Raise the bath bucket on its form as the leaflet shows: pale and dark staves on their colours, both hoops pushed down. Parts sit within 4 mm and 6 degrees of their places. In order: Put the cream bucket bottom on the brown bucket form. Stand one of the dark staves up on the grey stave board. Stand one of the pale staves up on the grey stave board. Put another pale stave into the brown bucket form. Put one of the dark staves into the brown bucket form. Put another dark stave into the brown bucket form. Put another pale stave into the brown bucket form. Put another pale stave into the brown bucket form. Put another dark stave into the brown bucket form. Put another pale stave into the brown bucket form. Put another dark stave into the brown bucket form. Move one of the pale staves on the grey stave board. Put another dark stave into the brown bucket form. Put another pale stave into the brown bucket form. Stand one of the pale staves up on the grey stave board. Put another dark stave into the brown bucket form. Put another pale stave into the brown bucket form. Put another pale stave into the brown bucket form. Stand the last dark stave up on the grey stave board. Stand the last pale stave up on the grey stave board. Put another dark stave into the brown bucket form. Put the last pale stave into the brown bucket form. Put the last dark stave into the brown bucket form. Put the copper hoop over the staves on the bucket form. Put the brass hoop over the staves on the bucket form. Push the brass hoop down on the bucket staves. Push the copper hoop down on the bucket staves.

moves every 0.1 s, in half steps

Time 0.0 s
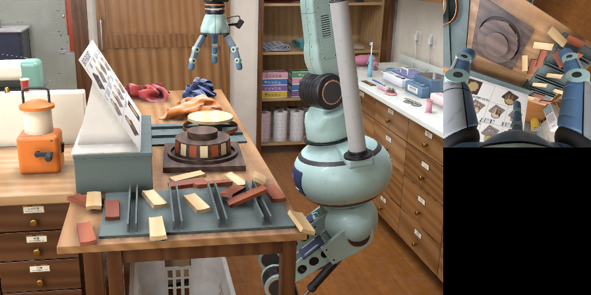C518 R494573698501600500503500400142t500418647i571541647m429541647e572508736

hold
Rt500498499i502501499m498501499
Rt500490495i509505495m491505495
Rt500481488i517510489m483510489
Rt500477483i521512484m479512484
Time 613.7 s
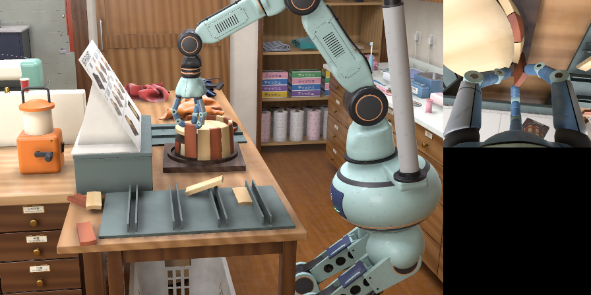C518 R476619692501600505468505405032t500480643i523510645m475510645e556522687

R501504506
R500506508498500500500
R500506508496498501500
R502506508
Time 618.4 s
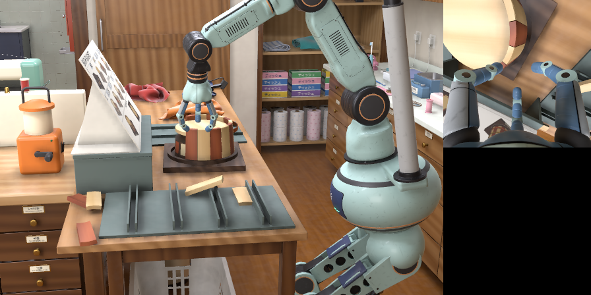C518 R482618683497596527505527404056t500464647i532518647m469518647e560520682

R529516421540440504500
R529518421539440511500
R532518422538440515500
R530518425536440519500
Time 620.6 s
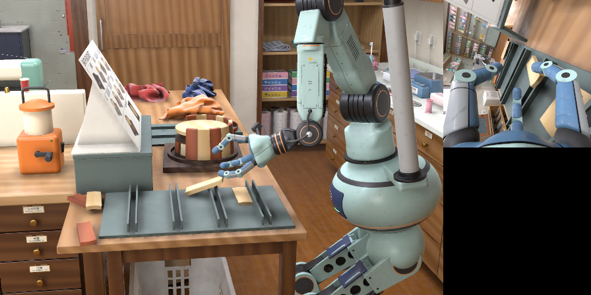C518 R500632633407537508536593497057t500464647i532518647m468518647e564525653

R499524506
R501524506500498498500
R500518502
R500512500500500498500
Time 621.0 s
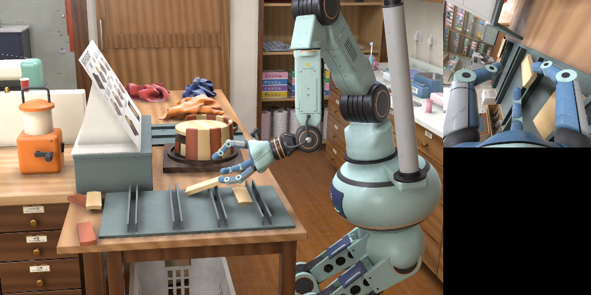C518 R500636634408538507538593497057t500464647i532518647m468518647e562528651

hold
hold
hold
R500504500
R500508500
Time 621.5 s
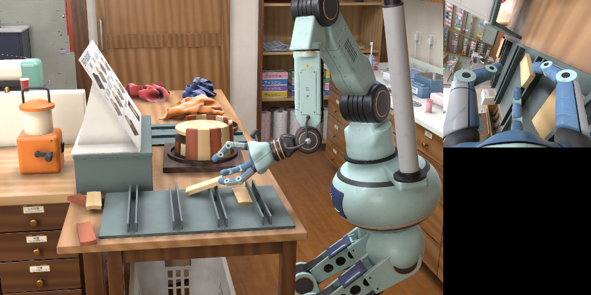C518 R500637634408538507538592497057t500464647i532518647m468518647e561528650

R500512500
R502514500
R502512500
R500510500
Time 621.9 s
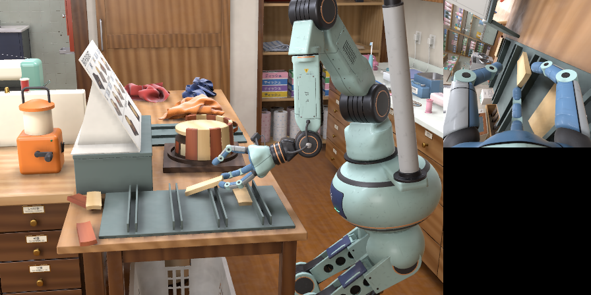C518 R500640634408538507538592497057t500464647i532518647m468518647e560530648

hold
R500502502
Rt500506500i495497500m505497500
R500502500t500512500i489494500m511494500
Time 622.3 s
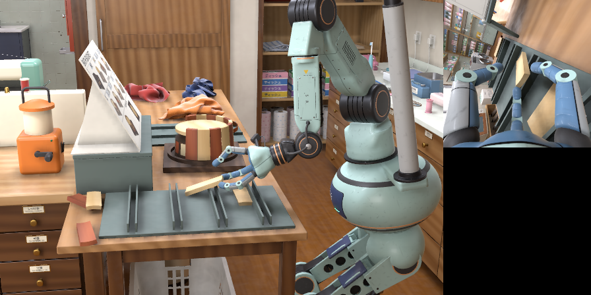C518 R500640634408538507538592497051t500467647i529517647m471517647e559531648

Rt500512500
Rt500502499i497499499m503499499
Rt500502498i494498497m506497497
Rt500504497i490495495m510495495
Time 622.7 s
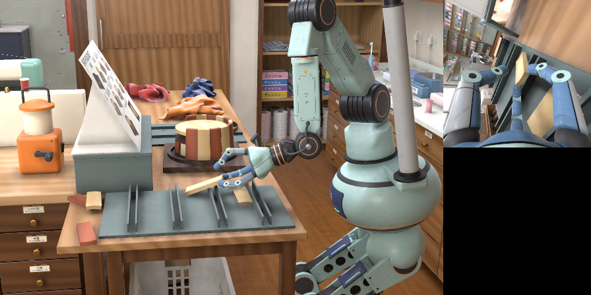C518 R500640634408538507538592497038t500475645i525513646m475513646e559531648

Rt500507497i488494495m512494495
hold
hold
Rt500501500
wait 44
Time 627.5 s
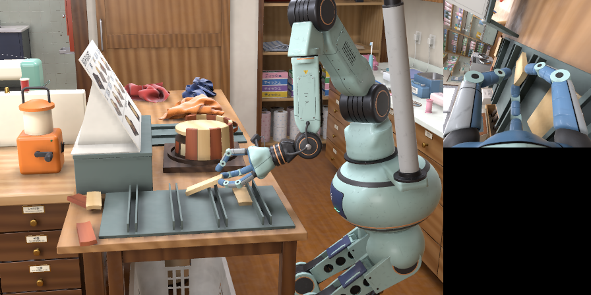C518 R500640634408538507538592497031t500481643i524510645m476510645e559531648

R490486502499500486500
R482470503498500470500
R475460507496500458500
R469460506497500452500
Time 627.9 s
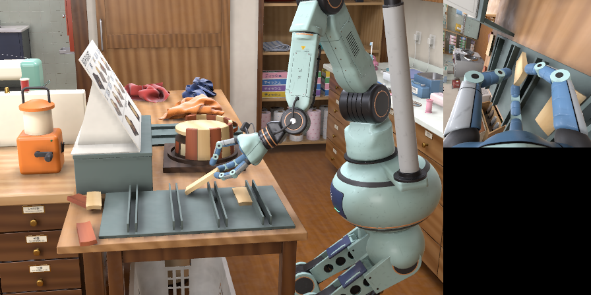C518 R496635635419559507559581495031t500481643i524510645m476510645e566521660

R466464505497500452500
R466468503495500452500
R470474502494498458500
R471478499495498464500
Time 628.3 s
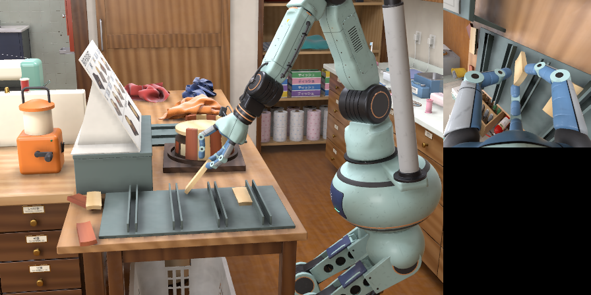C518 R489629636442582504581558492031t500481643i524510645m476510645e572516672

R480486500497498474500
R492496500
R500500500
hold
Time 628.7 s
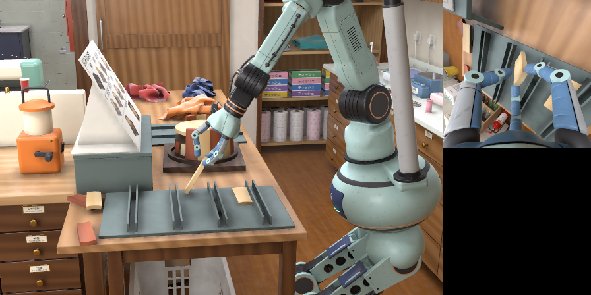C518 R488628635449586503586551493031t500481643i524510645m476510645e571516673

hold
hold
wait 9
R500488500
R500476502500502498500
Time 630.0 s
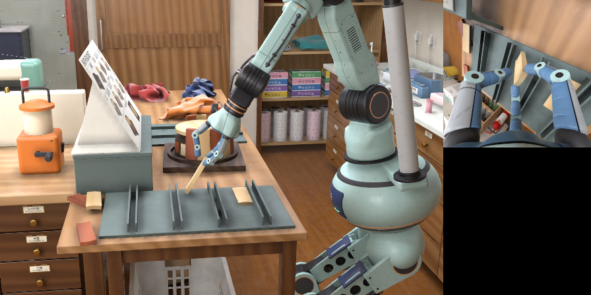C518 R488627635449586503586551492031t500481643i524510645m476510645e572515673

R497466507500508498500
R493464516499518496500
R486474533498536492500
R481488549498552488500
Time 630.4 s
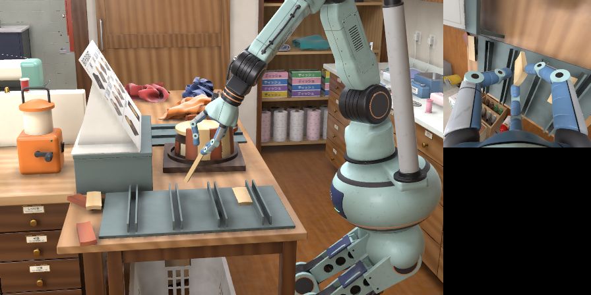C518 R486620639453588509585548479031t500481643i524510645m476510645e573515675

R477496558495562487500
R475498560493564487500
R475496560491564487500
R477496560489562488500
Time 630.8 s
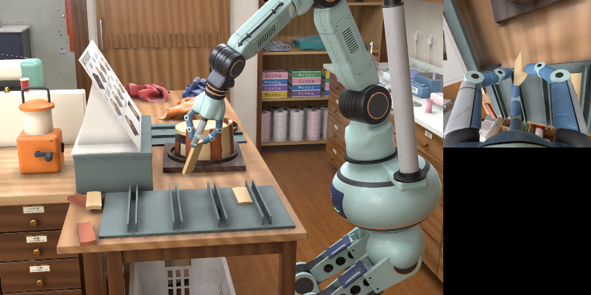C518 R482620652470593523570538440031t500481643i524510645m476510645e567518674

R477496560490562490500
R477498560490562492500
R477498560489560494500
R477496560487560494500
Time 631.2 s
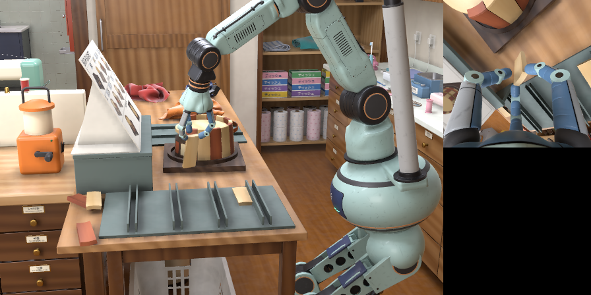C518 R477619665487596524538527411031t500481643i524510645m476510645e560521676

R477496561487562496500
R477498561487562498500
R477498561486560501500
R477496561486560501500
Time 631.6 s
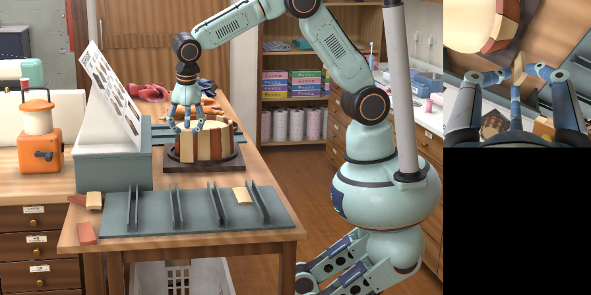C518 R473618678499599517493517402031t500481643i524510645m476510645e554525680

R480496563486562503500
R480498563487562505500
R479498561487560507500
R482498554489554506500
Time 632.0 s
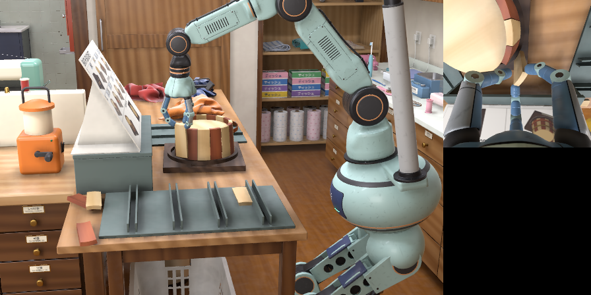C518 R468618692502600506449506414031t500481643i524510645m476510645e550527686

R489502539493538505500
R496506521496520503500
R500508508
R500506502
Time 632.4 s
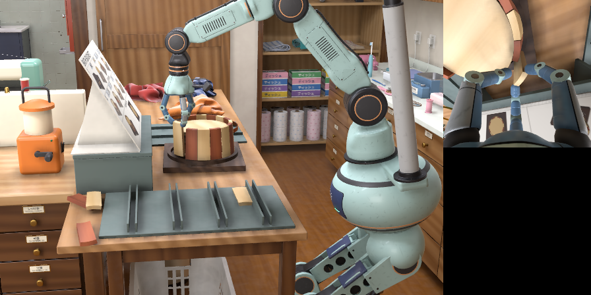C518 R467619697500600502433502425031t500481643i524510645m476510645e549528689

hold
hold
R500500500
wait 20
R500500502
R503502504500500502500
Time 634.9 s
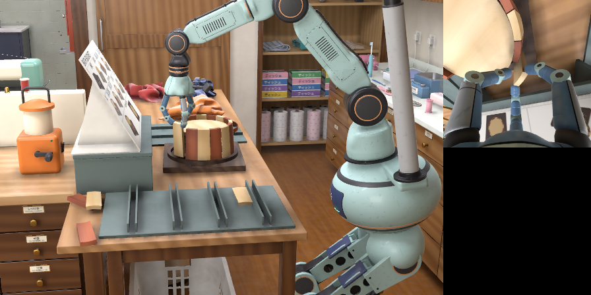C518 R467619697500600503434502425031t500481643i524510645m476510645e549528689

R505502505498500502500
R507502507496500503500
R508504509
R508504509498500502500
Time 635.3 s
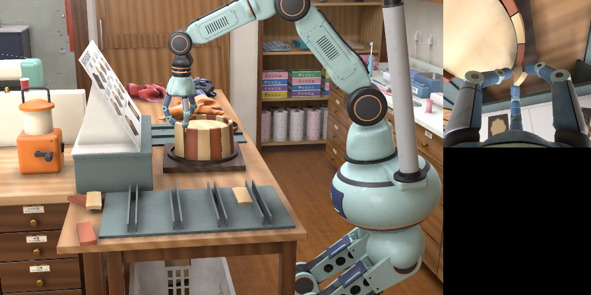C518 R468620699498600501434500425031t500481643i524510645m476510645e551527690

R505504507
R503506504
R502508502
R502508500
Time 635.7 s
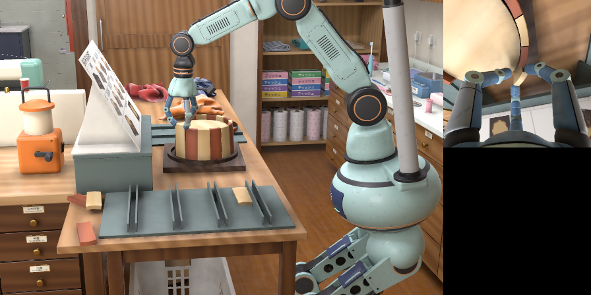C518 R469621700498600501434499425031t500481643i524510645m476510645e551526690

R500508500
R500510500
R500510500
R500508500
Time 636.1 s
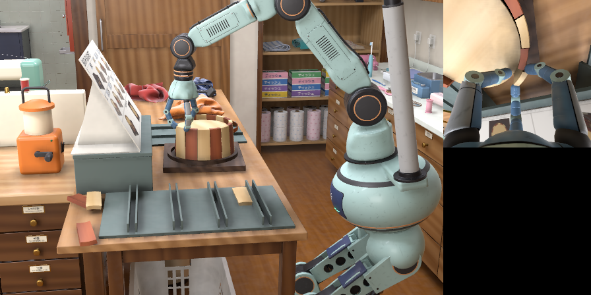C518 R469623700498600501434499425031t500481643i524510645m476510645e551527690

R502506498
R502506498
R500506500
R500500500i489498497
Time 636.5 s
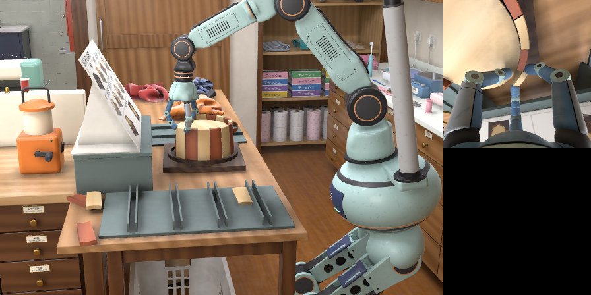C518 R469624700497600501434499425031t500481643i524509645m476509645e550527690

hold
hold
hold
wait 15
R503500504
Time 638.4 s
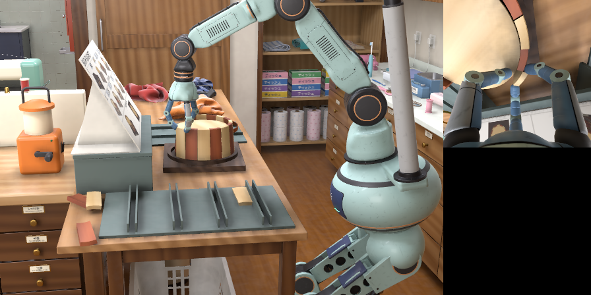C518 R469624700498600501434499425031t500481643i524509645m476509645e551527690

R503500506i490498497m510498497
R503500507t500496501i494500498m506500498
R505500505t500489503i501504500m499504501
Rt500485503i506507501m494507501
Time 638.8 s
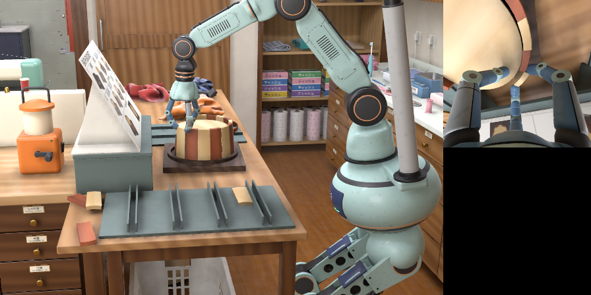C518 R470624701498600501434499425039t500474645i525513646m475511645e551526691

R503500504i506506501m494508501
Rt500494501i506505501m495507501
Ri502502501m498503501
R500496500
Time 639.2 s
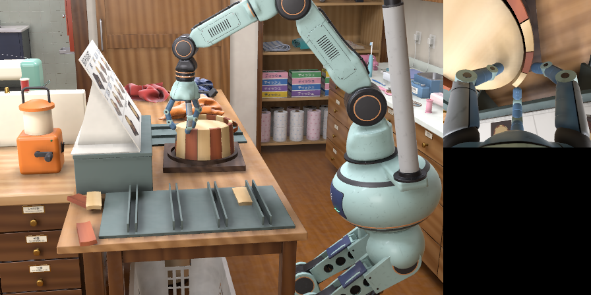C518 R471624701498600501434499425055t500465646i531518647m470518647e551526691

R500492500i500499500
R500480498
R500466498
R498454498
